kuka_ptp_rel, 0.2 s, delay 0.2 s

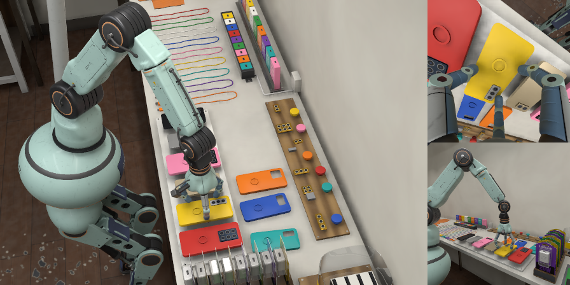R joints 45 25 116 12 34 -145, 286 -312 67, 0 0 -100, -1 100 0, 78, tips 0 -49 147, 40 23 147, -40 23 147. Torso joints 243. Base. Camera 210 -1424 1458, 8 69 -72, 98 -17 -6

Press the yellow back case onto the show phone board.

PTP_REL {A1 -0.13, A2 1.09, A3 0.03, A4 0.31, A5 -1.10, A6 -0.26}
GRIP(76.7)
SET_index({index_x 2.1, index_y 1.2, index_z -0.5})
SET_middle({middle_x -1.8, middle_y 1.2, middle_z -0.5})
